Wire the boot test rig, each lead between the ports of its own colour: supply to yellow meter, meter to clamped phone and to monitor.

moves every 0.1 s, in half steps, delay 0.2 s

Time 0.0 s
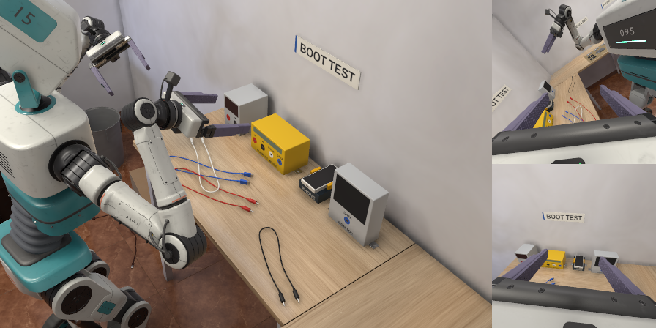C539 R489666511570538560561512422128e463702432 L406688589556532423419542459128e318722631

hold
B504500495
B513500482
B526499465
R504502500 L505502502 B537498450
B545498440
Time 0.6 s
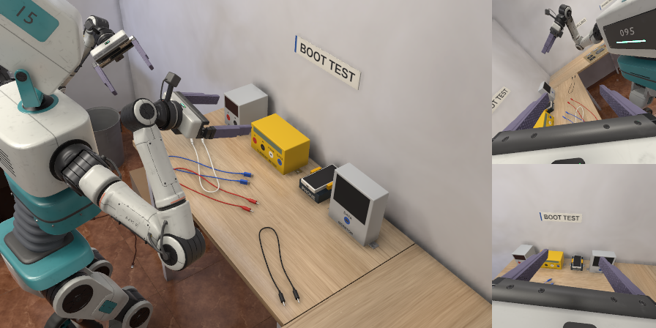C539 R492666507573538556557512418128e463702430 L414688590552532421417543463128e329722636

L504500499 B549497435
B548497435
R501502497 B544498441
B536498451
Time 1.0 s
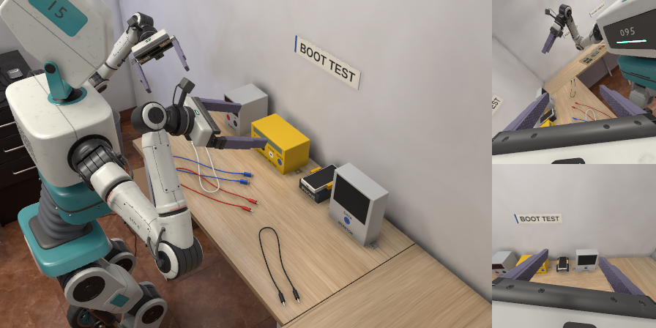C539 R505666494582538542540512409128e461702424 L444688590535532412412542480128e368721651

R498498501 B525499466
L496500500 B511499483
R496498501
L494498502
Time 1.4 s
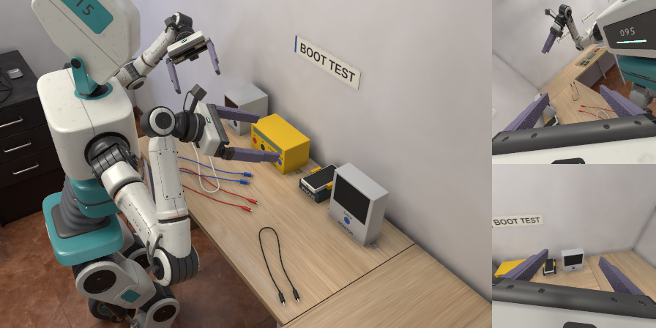C539 R511667484586539532530512405128e460702420 L461689587525532409410542490128e392722656

hold
hold
hold
hold
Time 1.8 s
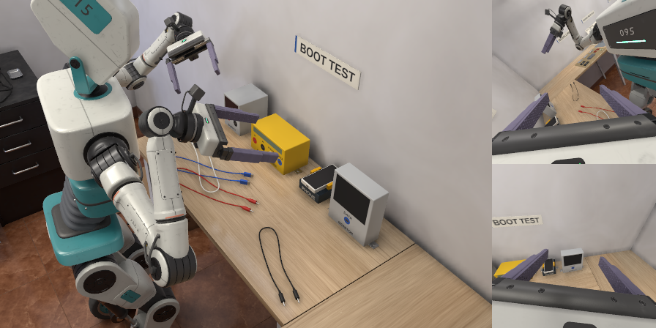C539 R510666485586538532530512405128e459702420 L460688587526532409410542489128e391722656

L508512493501496504460
L517528483503490507460
L525546471505482513460
L533560463509474518500
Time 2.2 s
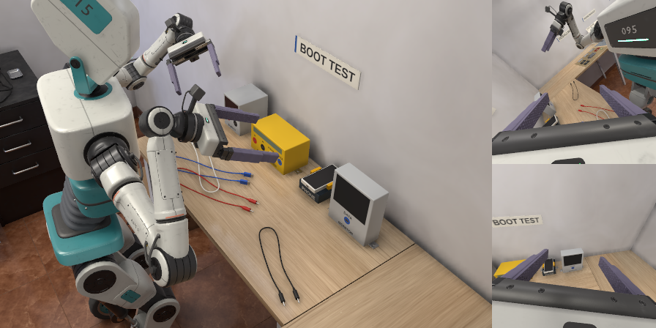C539 R510666485586538532530512405128e460702420 L462691585528534410409540487128e391722656

L538566459510472520500
L538568459508472520460
L538568459507472519460
L538568459509472518460
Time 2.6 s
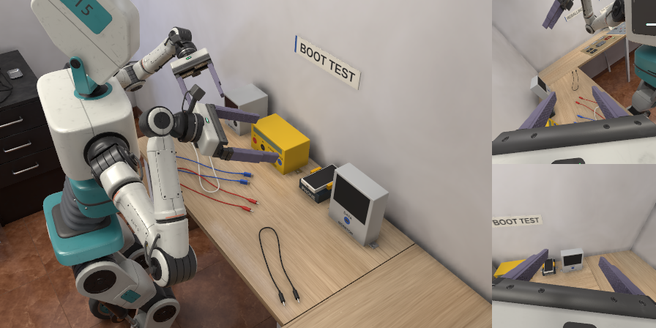C539 R510666485586538532530512405128e460702420 L469705576539544419409528471071e391724655

L536568460510472520477
L536568460508472520500
L537568462508472520500
L536570460510472520500
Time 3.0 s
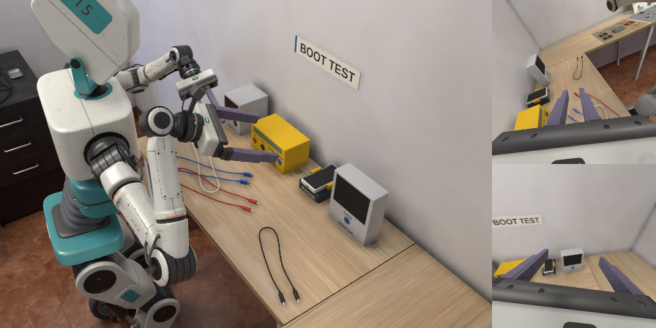C539 R510666485587538532530512405128e459702420 L477720567548555432413517454028e396725652

L534570461510472520500
L534568461508472520500e550516452
L535568463508470520500
L534568461510470520500
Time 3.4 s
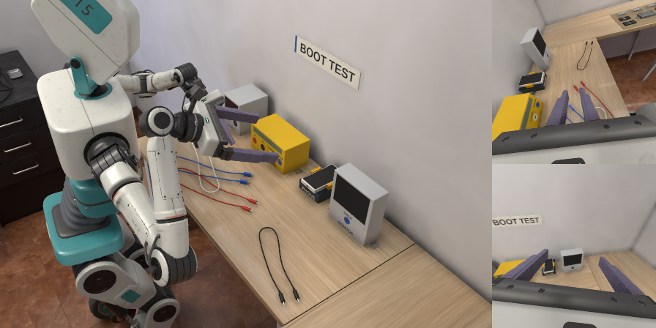C539 R510666485587538532530512405128e459702420 L485735559551567446422508437028e406727643

L534568461510472520500
L532568461510472520500
L530566462509472518500
L528562463507474517500
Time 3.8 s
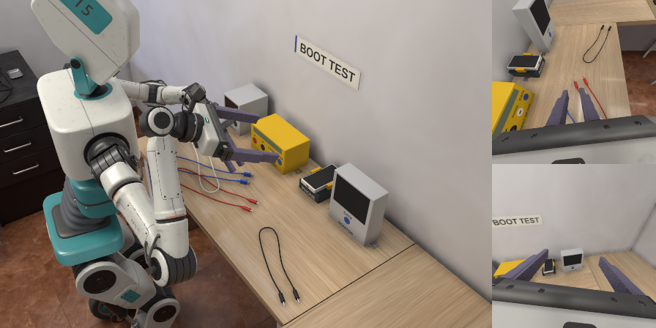C539 R510666485587538532530512405128e459702420 L492750550549578462437502422028e418729630

L523550471506480515500
L516534481504486511500
L507516491
hold
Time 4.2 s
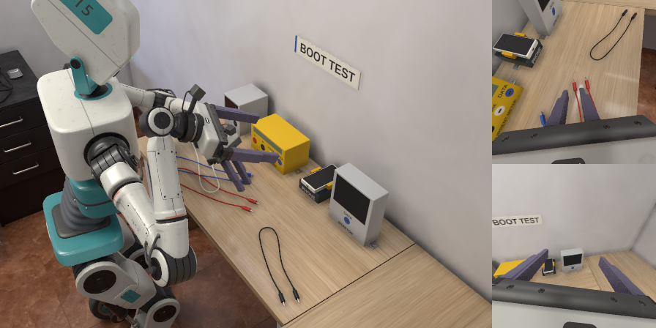C539 R510666485587538532530512405128e459702420 L498761544545585474450500414028e424729618

hold
L500500500
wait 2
L505512496
L512524491
